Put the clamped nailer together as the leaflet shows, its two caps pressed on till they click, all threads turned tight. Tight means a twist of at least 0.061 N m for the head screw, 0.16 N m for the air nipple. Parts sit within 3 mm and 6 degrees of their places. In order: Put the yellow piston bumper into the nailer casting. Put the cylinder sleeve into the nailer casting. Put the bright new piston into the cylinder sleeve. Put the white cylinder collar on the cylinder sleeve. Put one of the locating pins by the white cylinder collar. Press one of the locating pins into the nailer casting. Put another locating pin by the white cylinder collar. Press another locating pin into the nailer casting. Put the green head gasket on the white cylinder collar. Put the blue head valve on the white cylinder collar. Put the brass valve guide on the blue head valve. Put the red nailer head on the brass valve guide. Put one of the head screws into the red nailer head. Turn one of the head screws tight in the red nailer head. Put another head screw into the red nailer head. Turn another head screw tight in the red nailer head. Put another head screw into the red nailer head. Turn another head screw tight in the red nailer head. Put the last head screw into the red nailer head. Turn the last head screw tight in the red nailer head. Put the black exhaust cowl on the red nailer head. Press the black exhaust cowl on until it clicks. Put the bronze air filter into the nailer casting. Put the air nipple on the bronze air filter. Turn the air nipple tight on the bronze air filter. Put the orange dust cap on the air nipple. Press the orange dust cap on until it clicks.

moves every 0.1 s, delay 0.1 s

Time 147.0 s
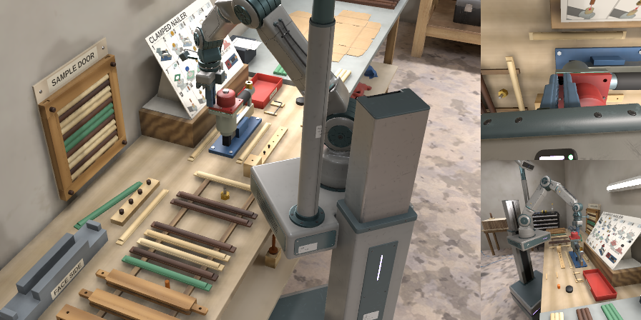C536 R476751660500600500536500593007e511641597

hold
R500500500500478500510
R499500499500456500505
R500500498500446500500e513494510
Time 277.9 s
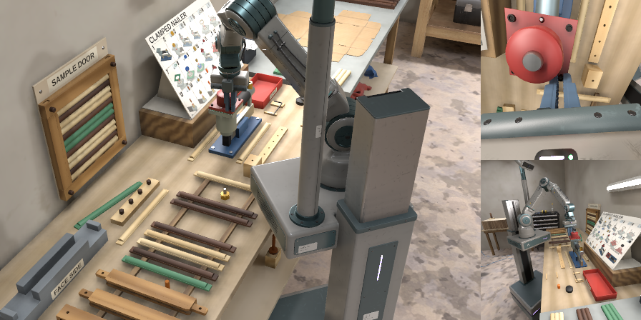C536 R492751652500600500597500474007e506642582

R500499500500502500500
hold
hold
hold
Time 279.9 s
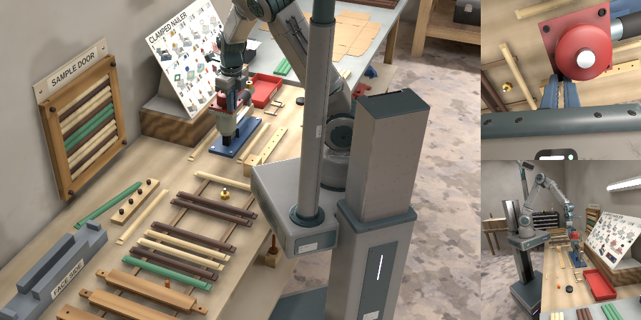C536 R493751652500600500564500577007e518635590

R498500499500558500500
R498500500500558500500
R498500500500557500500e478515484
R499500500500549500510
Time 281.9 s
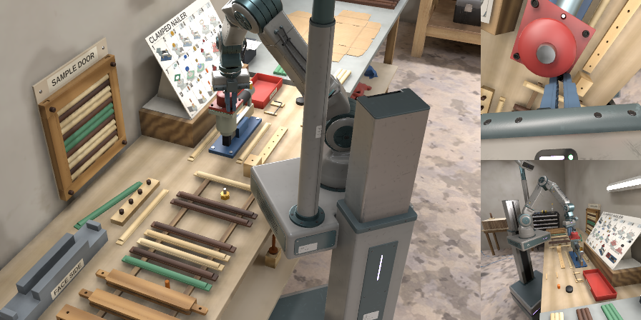C536 R492751652500600500600500505007e510639584

R500500500500511500506
R501500500500469500500
R503500501500447500500
R503500500500442500500e519487514
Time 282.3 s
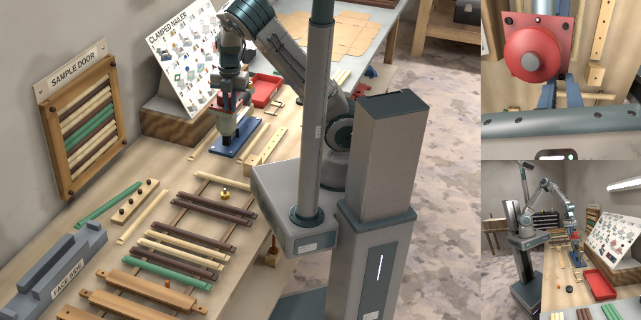C536 R492751652500600500599500485013e508641582

R502500500500442500500
R502499501500443500500
R502499502500443500500
R501499502500450500487e513494511
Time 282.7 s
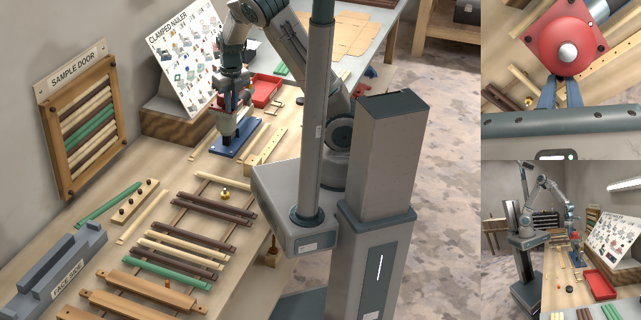C536 R493751652500600500578500563013e516636589

R500500500500489500500
R500500499500531500500
R499500499500553500500e483508486
R499500499500557500500
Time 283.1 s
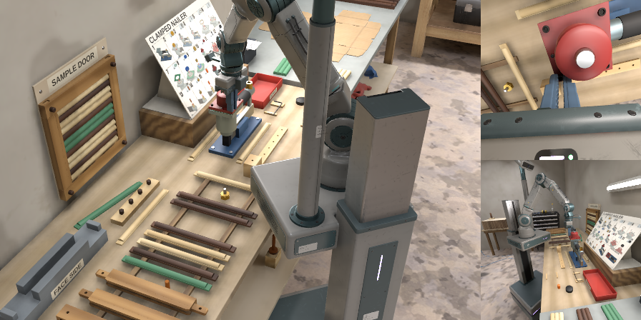C536 R493751652500600500564500577007e518635590

R498500499500558500500
R498500500500558500500e480513484
R498500500500557499500
R499500500500549499510
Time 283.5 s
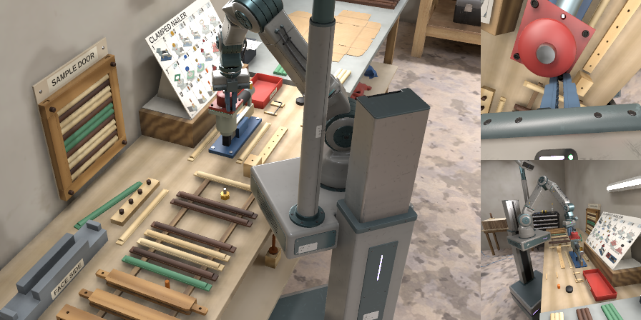C536 R492751652500600500600500504007e510639584

R500500500500511500506
R502500500500469500500e510492507
R503500500500447500500
R502500500500443500500
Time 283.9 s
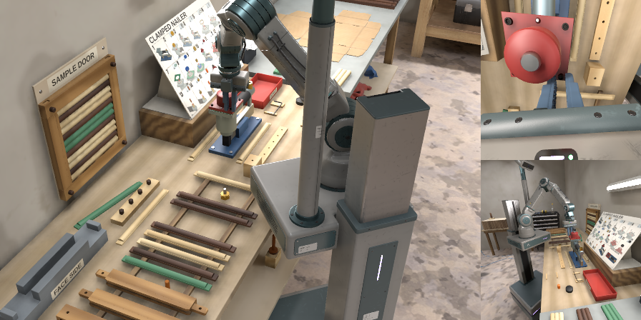C536 R492751652500600500599500485013e508641582

R502500501500443500500e519489515
R502500502500442500500
R502500501500442500500
R501499501500450500487e513493511
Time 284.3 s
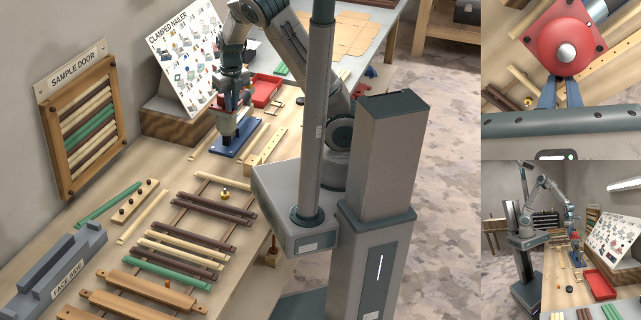C536 R493751652500600500578500563013e516636589

R501500500500488500500
R499500499500528500500
R499500499500550500500e485508487
R498500499500554500500
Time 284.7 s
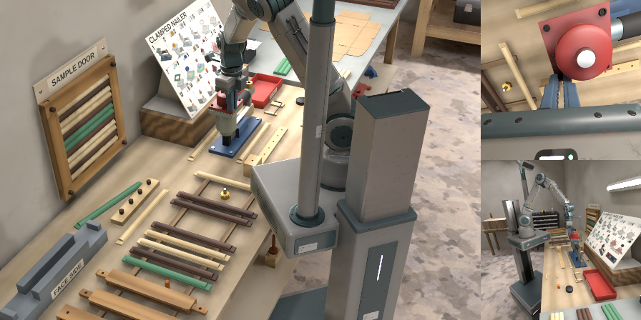C536 R493751652500600500569500572007e516636589

R498500500500555500500
R498500500500554500500e481512486
R498500500500554500500
R498500501501551500500
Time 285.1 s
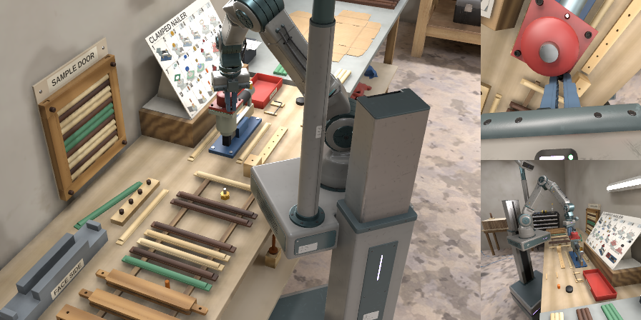C536 R492751652500600500599500511007e511639584

R499500501501532500500
R500500501500512500500
hold
hold
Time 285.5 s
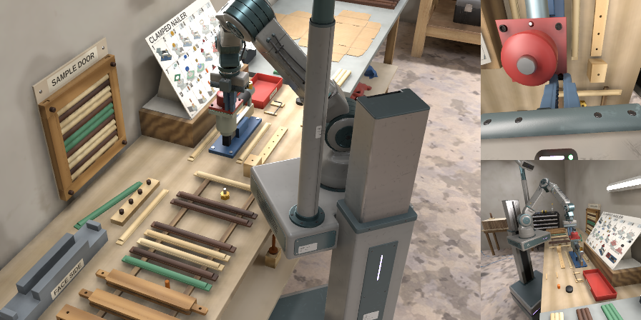C536 R492751652500600500593500464007e506642581

R502500500500478500510e506495503
R502500500500456500506
R503500500500447500500
R502500501500446500500e518488513
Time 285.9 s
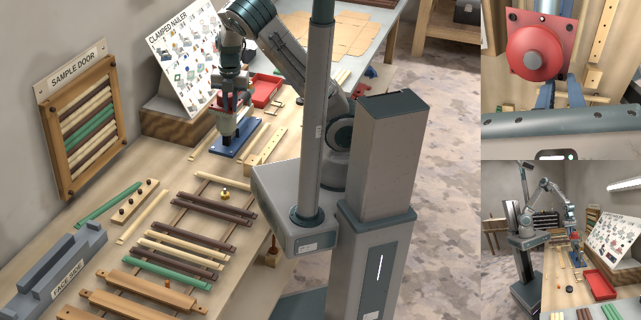C536 R492751652500600500600500493013e508640583

R502500501500446500500
R502500501500446500500
R502499501500446500500e516491513
R501499501500453500487
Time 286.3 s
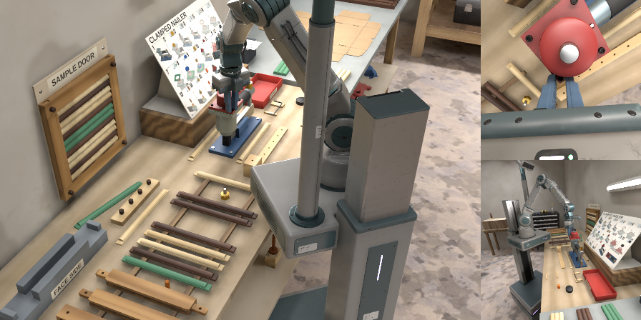C536 R493751652500600500576500565013e516636589

R500500500500491500500
R500500499500532500500e490505491
R498501498500553500500
R497500498500557500500
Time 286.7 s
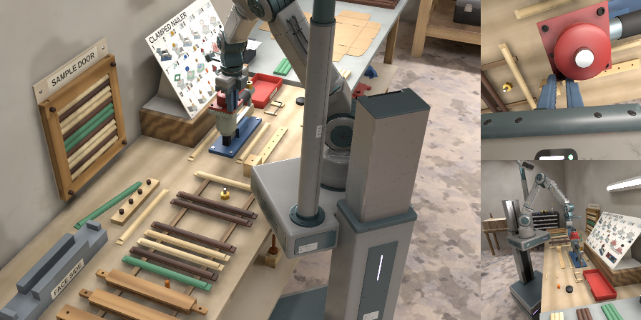C536 R494751652500600500564500577013e517635590

R498500499500558500500e480512485
R498500500500558500500
R498500500500557500500
R499500501500549500510e481514486
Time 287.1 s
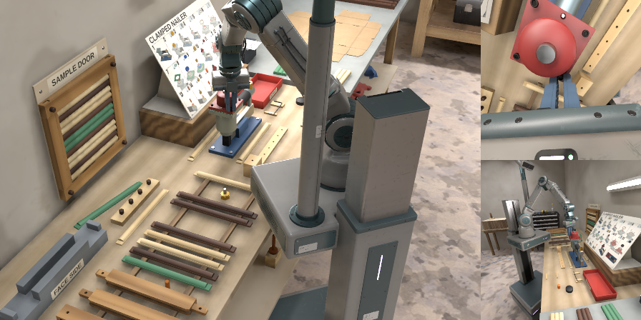C536 R492751652500600500600500504007e510639584

R500500500500511500506
R501500500500470500500
R503500501500447500500
R503500501500442500500e520487514
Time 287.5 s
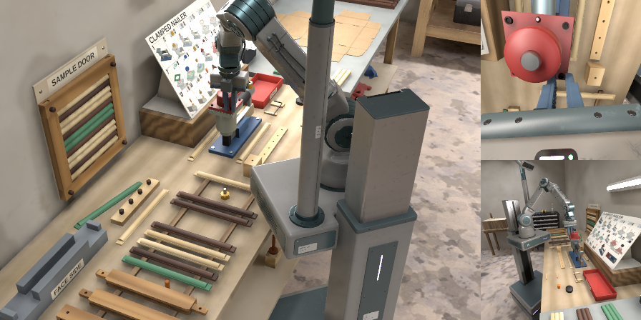C536 R492751652500600500599500485013e508641582

R502500500500442500500
R502500501500443500500
R503499502500443500500e517491514
R502499501500450500487
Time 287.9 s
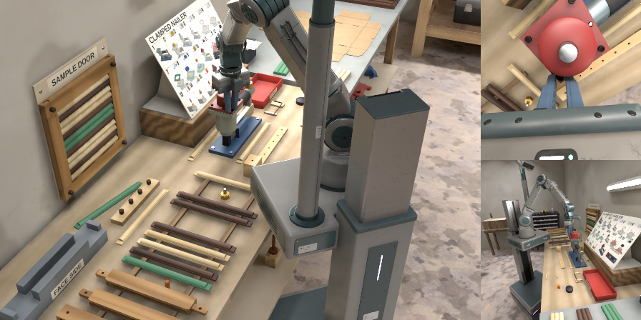C536 R493751652500600500578500563013e516636589

R500500500500488500500
R499500499500531500500
R498500499500554500500e482508485
R498500499500558500500
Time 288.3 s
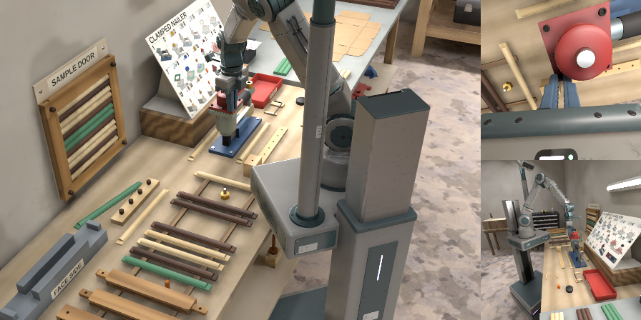C536 R493751652500600500563500577007e518635590

R498500500500558500500
R498500500500558500500e480513484
R498500501501557500500
R499500501501549499510
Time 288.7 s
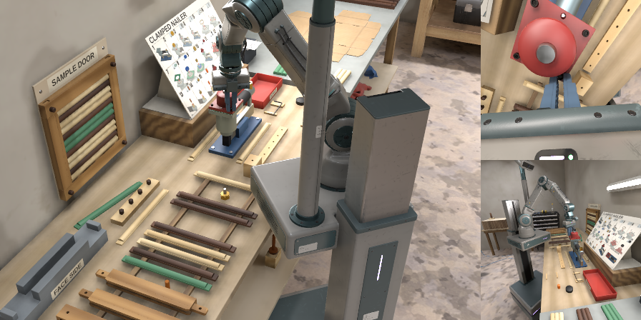C536 R492751652500600499600500504007e510639584

R500500501500511500505
R501501500500470500500e509493507
R503500500500447500500
R503500499500442500500
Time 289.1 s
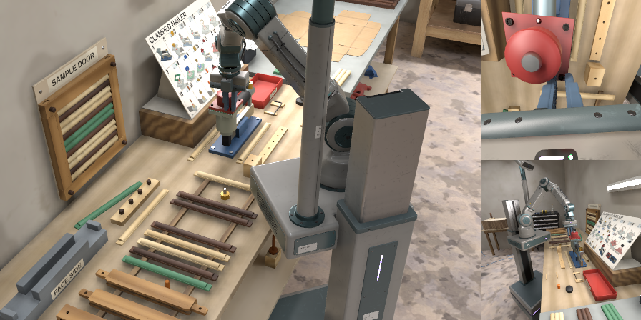C536 R492751652500600500599500485012e508641583

R502500500500443500500e519488514
R502500502500443500500
R502500502500443500500
R501499502500450500488e514494511
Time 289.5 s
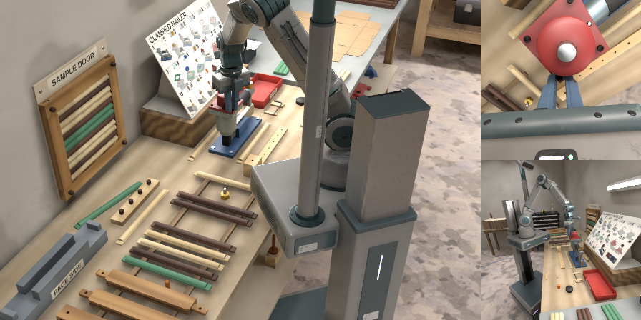C536 R493751652500600500578500563012e516636589

R501499500500489500500
R499500498500531500500
R499500499500553500500e483507486
R499500499500557500500
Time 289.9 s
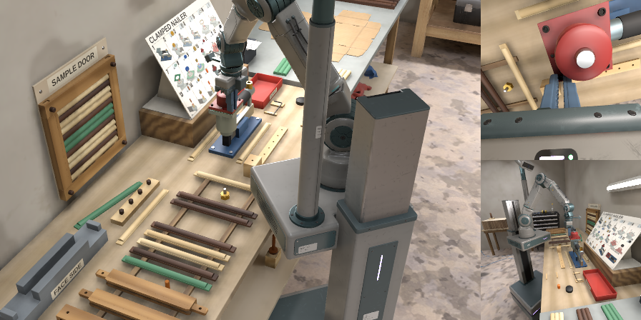C536 R493751652500600500564500577007e518635590

R498500499500557500500
R498500500500558500500e479513484
R498500500500558500500
R499500500500550500510
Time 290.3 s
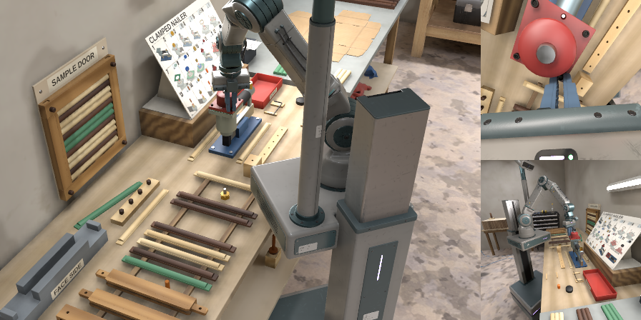C536 R492751652500600500600500505007e510639584

R500500500500511500506
R502500500500469499500e509493506
R503500501500447500500
R502500500500442500500
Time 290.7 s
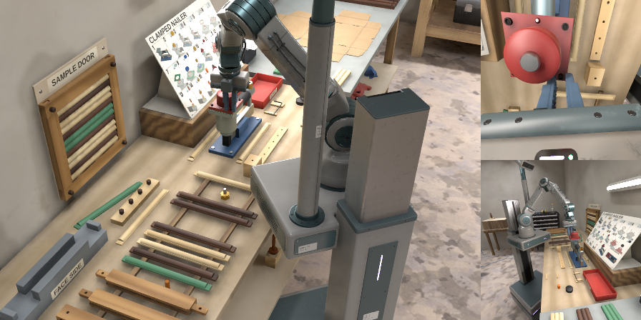C536 R492751652500600500599500485013e508641582

R502499500500442500500e519489514
R502499501500443500500
R502500502500443500500
R502500502500450500487
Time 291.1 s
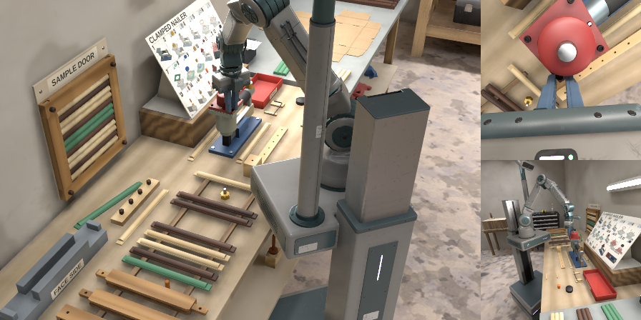C536 R493751652500600500578500563013e516636589

R501500500500487500500e502499501
R500500499500528500500
R499500499500550500500
R499500499500555500500e482509485
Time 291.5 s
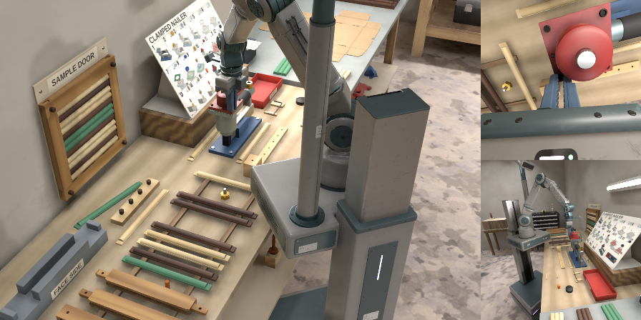C536 R493751652500600500562500578007e518635590

R499500499500555500500
R498500499500554499500
R498500500500554499500e479514485
R499500500500550500500
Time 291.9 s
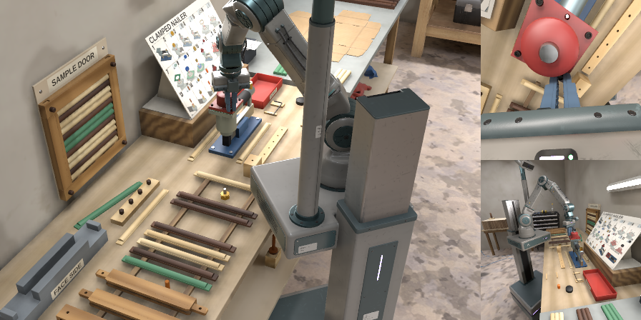C536 R492751652500600500599500511007e511639585

R499500500500532500500
R500500500500512500500
hold
hold
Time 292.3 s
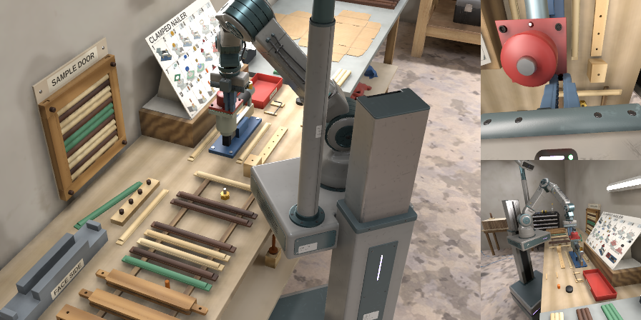C536 R492751652500600500593500464007e506642581

R501500500500500500500
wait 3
R502501500500478500510e506495504
R503501500500457500506
R503500500500447500500
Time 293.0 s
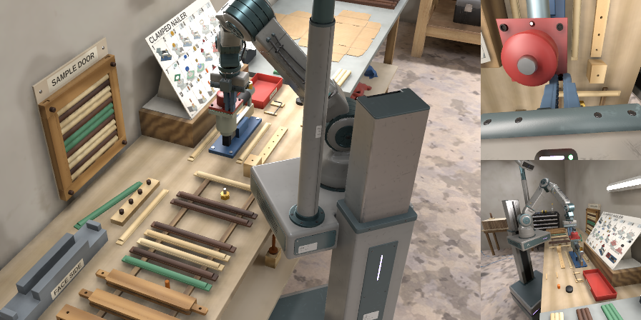C536 R492751652500600500597500474012e506642582

R502499501500446500500e519488513
R502499500500446500500
R502500501500446500500
R502500502500446500500e515492513
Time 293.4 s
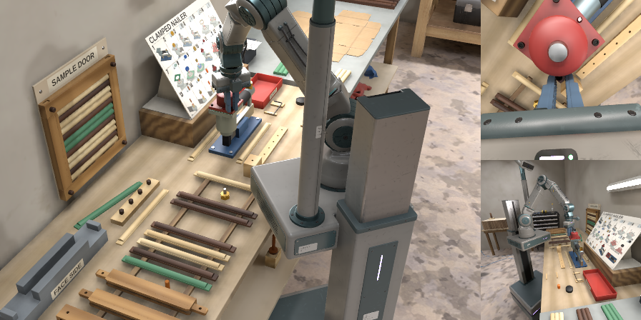C536 R493751652500600500587500549013e514637587

R501500502500453500487
R499500500500491500500
R499500500500532500500
R499500499500554500500e483508485
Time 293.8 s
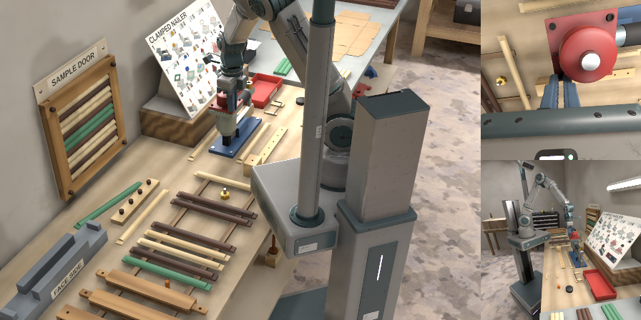C536 R494751652500600500550500587007e519634592

R498500499500558500500
R498500500500559500500
R499500501501558500500e479513484
R499500501501558500500
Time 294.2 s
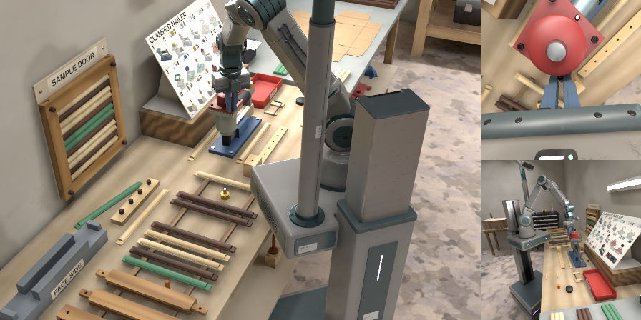C536 R492751651500600499599500515007e510639584

R499499502501550499510
R501499501500512500505
R503500501500470500500e509493507
R503500500500448500500
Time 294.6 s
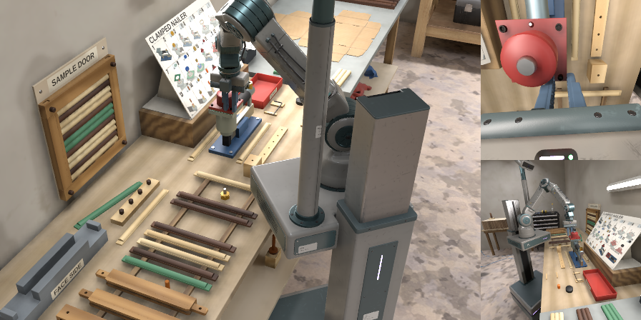C536 R492751652500600500595500469012e506642582

R502500500500443500500
R502500500500442500500e519488514
R503500501500442500500
R502500501500443500500
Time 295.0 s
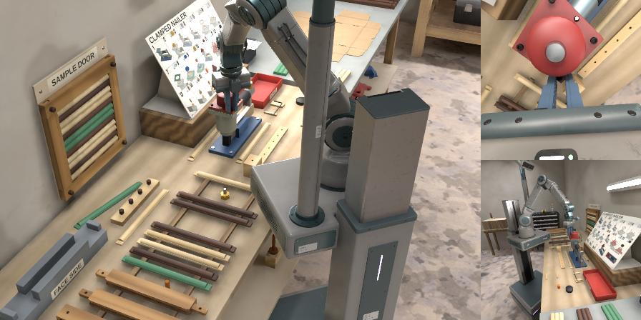C536 R493751652500600500589500545012e514637587

R501499502500451500488
R500499501500489500500e502499501
R499500500500531500500
R499500499501553500500
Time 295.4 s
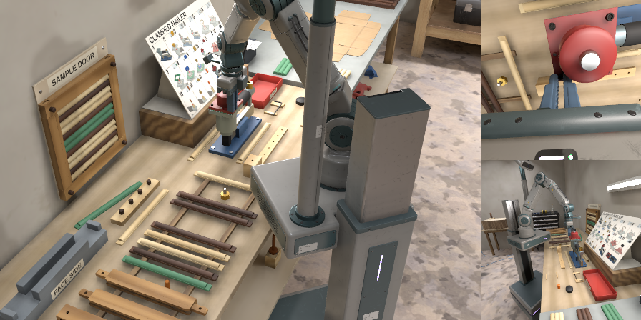C536 R494751652500600500550500587007e519634592

R498500499501558500500e481510483
R498500500500558500500
R498500501500558500500
R499500501500558500500e478516484
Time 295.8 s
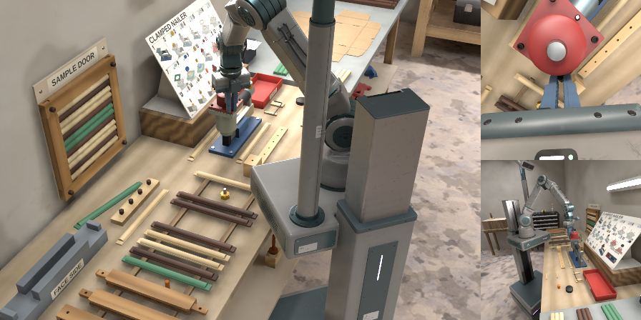C536 R492751651500600500599500516007e510639584

R499500502500551500510
R501499501500512499505
R503500501500470499500
R503500500500447500500e518487512
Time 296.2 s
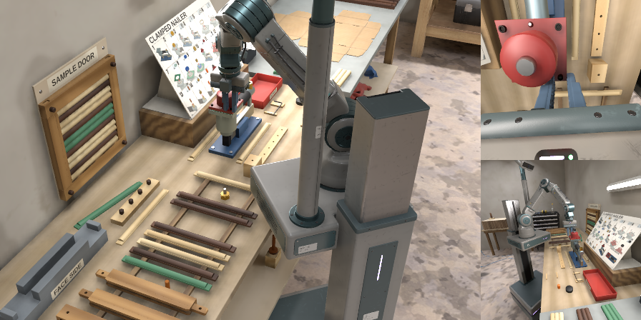C536 R492751652500600500595500469015e506642581

R502500500500443500500
R502500500500443500500
R502499501500443500500e518489514
R502499502500443500500
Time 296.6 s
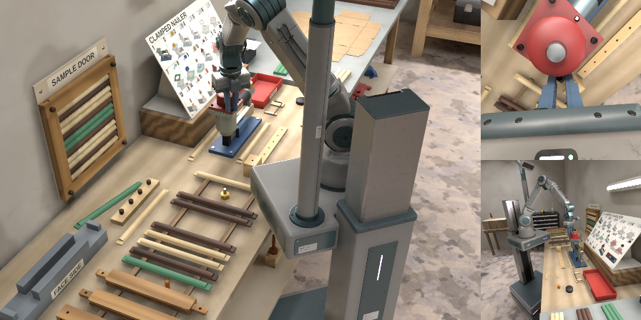C536 R493751652500600500584500554012e516636589

R501500501500450500488
R500500501500488500500
R500500499500531500500e490505491
R499500499500554500500
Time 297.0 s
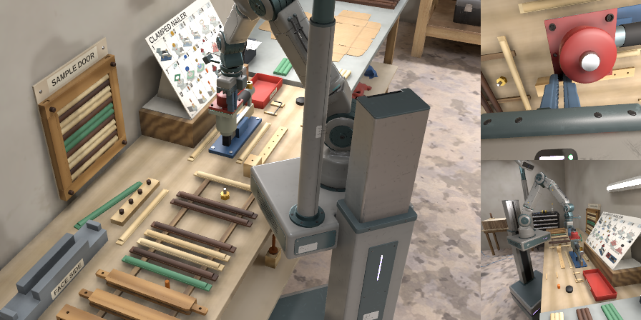C536 R493751652500600500549500587007e519634592

R499500499500558500500e481510484
R499500499500558500500
R499500500500558500500
R499500500500558500500e478515484
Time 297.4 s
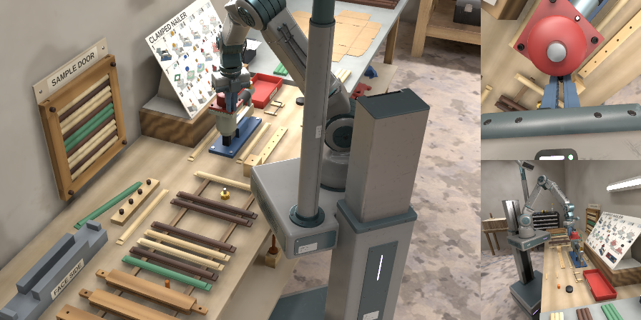C536 R493751652500600500597500526007e512638586

R499500501500550500510
R501500501501512499506
R503500500501470499500
R503500500500447500500e518487513
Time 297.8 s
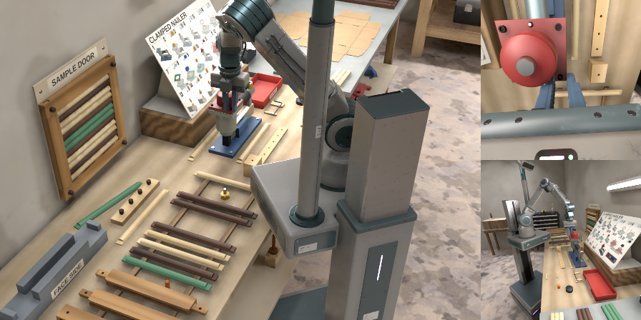C536 R492751652500600500595500468013e506642581

R502500500500442500500
R502500500500442500500
R502499501500443500500e518490515
R502499502500443500500
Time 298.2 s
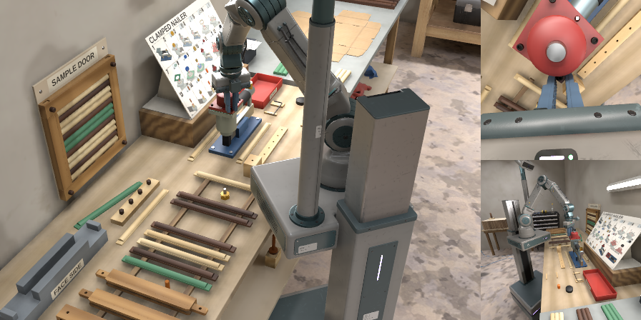C536 R493751652500600500589500546013e514637587

R500500502500450500487
R500500501500487500500
R500500499500528500500e490505491
R499500498500550500500
